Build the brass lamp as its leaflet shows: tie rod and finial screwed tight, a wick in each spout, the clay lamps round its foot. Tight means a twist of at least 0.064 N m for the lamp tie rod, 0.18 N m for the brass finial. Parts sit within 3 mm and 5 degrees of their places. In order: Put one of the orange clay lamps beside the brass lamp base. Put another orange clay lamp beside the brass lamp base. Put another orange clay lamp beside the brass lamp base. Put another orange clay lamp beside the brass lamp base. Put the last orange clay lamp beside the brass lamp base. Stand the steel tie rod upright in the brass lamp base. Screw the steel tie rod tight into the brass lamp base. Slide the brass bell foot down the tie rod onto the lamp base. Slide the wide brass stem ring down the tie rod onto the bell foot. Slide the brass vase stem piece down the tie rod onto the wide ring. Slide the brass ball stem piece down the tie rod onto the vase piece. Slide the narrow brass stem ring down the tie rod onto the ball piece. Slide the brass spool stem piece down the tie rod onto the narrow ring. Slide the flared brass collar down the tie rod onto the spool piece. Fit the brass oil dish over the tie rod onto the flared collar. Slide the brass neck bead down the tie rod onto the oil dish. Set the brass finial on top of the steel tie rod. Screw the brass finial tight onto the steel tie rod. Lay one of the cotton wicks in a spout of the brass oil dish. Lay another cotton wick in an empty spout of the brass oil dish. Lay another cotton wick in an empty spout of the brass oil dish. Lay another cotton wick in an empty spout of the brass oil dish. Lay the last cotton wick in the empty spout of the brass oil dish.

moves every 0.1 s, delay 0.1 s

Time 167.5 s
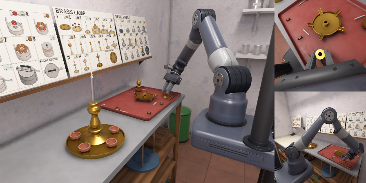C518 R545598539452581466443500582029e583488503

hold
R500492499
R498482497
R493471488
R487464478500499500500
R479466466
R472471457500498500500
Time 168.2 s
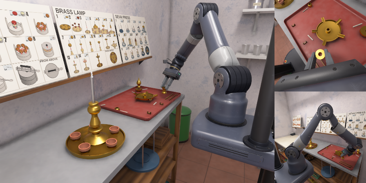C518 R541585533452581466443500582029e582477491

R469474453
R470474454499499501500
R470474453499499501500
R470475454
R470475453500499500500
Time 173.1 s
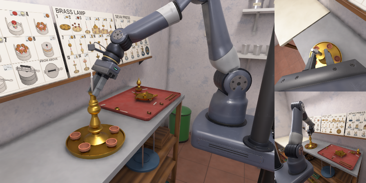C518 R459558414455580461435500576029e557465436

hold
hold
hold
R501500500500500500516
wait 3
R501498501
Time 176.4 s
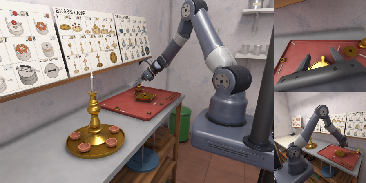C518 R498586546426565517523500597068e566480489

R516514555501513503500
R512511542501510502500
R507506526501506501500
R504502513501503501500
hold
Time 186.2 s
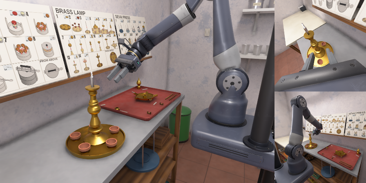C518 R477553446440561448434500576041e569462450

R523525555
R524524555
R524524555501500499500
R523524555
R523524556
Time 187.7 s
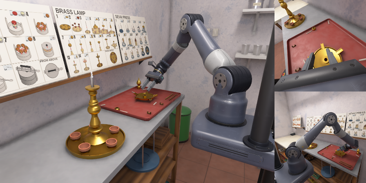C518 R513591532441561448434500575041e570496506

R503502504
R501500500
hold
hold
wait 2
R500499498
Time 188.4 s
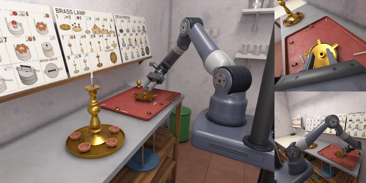C518 R514592534441561448434500575041e570497507

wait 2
R500499499
hold
R500500499
R497503496
R494508493
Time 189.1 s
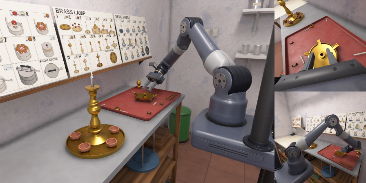C518 R514592534440561448434500576041e570497506

R493514492
R495518495
R498517497
R500513499
R501507499
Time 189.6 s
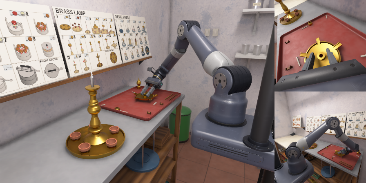C518 R511601531441561448434500575041e567501508

hold
hold
R500499500501500500460
hold
hold
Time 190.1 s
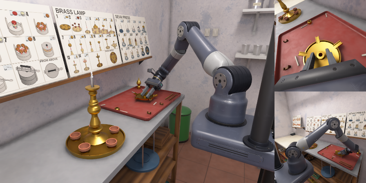C518 R511601531441562449434500575029e567502508

R501499499
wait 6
R501499500
hold
hold
R501490499
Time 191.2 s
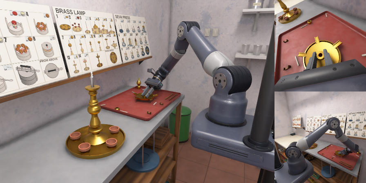C518 R511601531441562448434500575024e567502508

R500480497
R496468487500498500500
R493459474499496500500
R488458461500494500500
R485462451500492501500
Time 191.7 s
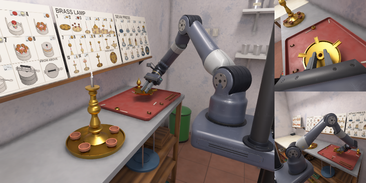C518 R510589526442562447432500574024e567492502

R483465447499492501500
R484465447499492500500
R484465446500491500500
R484466447500491501500
R484466449499492501500
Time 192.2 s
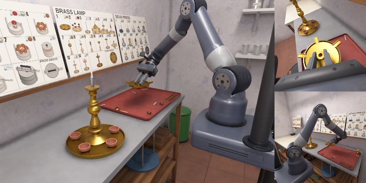C518 R501570498451562439422500563024e564476482

R484465448499492500500
R484466448500492500500
R483465447500492501500
R484465448499492501500
R484465448499491500500
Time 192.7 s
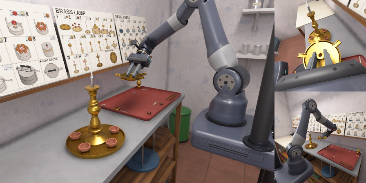C518 R490551467462562432413500549024e566465460

R484466449499491500500
R484466449500492501500
R485467452500493501500
R486469456499493500500
R490476467499495500500
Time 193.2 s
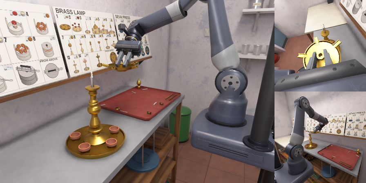C518 R481534440473562427406500535024e567462448

R493484479499497501500
R497492492499498501500
hold
R501498501
hold
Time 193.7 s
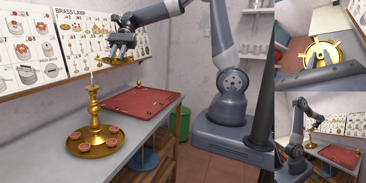C518 R479528432476562425405500530024e567462446

R500498500
R495499496500501500500
R489499489
R480498480500502501500
R473498474
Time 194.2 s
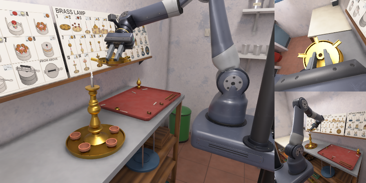C518 R475528428476562425405500531024e565462446

R470499471499502500500
R471500472499502500500
R478503478500502500500
R485507485
R493511493499501501500
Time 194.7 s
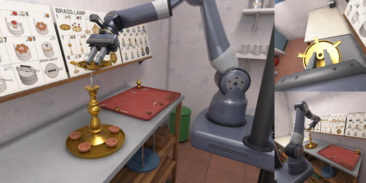C518 R459531413473562426406501535024e555466442

R499514499
R502515501
R502515501
R501516501
R501516501
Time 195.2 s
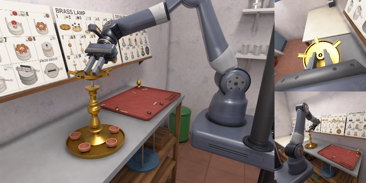C518 R459540413472561426406500535024e551468443

R502513501500500500500
R502510501
R501506500
hold
R502498501
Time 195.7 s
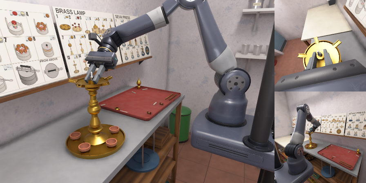C518 R459545413472562426406500535024e549469443

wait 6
R501498501500501500500
R501498501500502500500
hold
hold
hold
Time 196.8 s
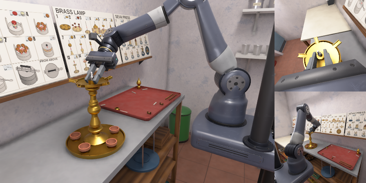C518 R459545413471562427407500537024e550469443

R502498501
R502498501500498501500
hold
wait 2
R501499500500500500516
hold
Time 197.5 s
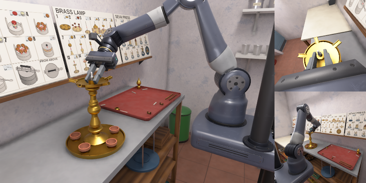C518 R459545413472562426406500535024e550469443

hold
hold
hold
hold
R503496504
R505492508
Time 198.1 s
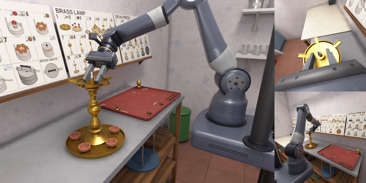C518 R459545414472562426406500535040e550469443

R507486516
R509480526500501500500
R511483535500503500505
R511495542500505500500
R510511544500507500500
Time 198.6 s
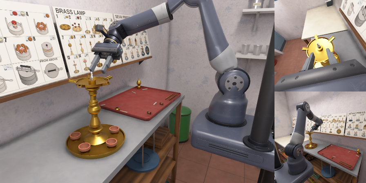C518 R464538429469562428408500539045e556467448

R508527543500507500500
R508537542500507500500
R508539541500507500500
R508541542500508500500
R508542542500508500500
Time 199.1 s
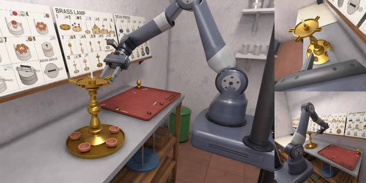C518 R467555450460561432414500550045e554469456

R508541542500507500500
R508540543501507500500
R508541543501508499500
R508541542500508500500
R508538540500507500500
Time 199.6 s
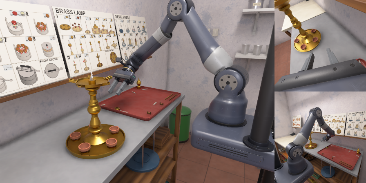C518 R472580475450561438422500563045e547482474

R508537539500507500500
R506530531501506500500
R504520520501504500500
R503510511
R502503504
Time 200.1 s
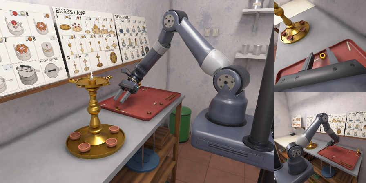C518 R475594489445561443428500569045e545491485

hold
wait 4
R500500499
hold
hold
R501499499
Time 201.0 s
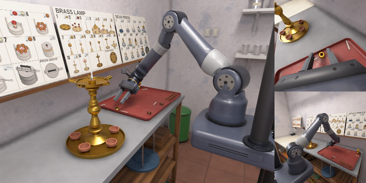C518 R474594489445561443428500569045e544491485

hold
R499501498500501500492
R495506495500503500500
R493513493500504500500
R495518494500503500500
R497518497500502500500
R499515499
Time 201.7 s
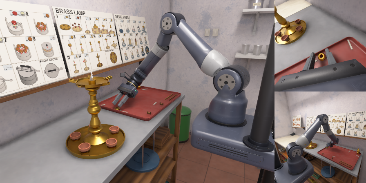C518 R472600487443562446431500573037e541495486

R500510499
R501504499
hold
R501500500500500500463
hold
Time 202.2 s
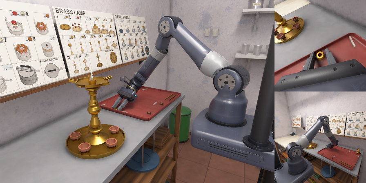C518 R472604487442561446432500573037e540497487

R501500500
hold
hold
hold
R501491499
R501481497
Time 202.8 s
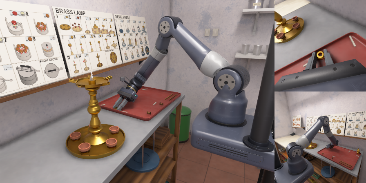C518 R472603487442561446432500573026e540496486

R500468491
R499457484
R498452474500498500500
R498451466
R497452462500498500500
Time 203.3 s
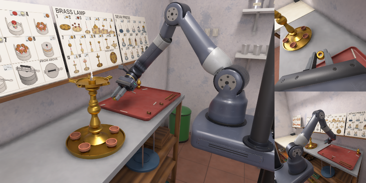C518 R470581476443562445431500572026e547480473

R497450460500498501500
R497452459500498501500
R497453458499498500500
R497456458499497500500
R496456456
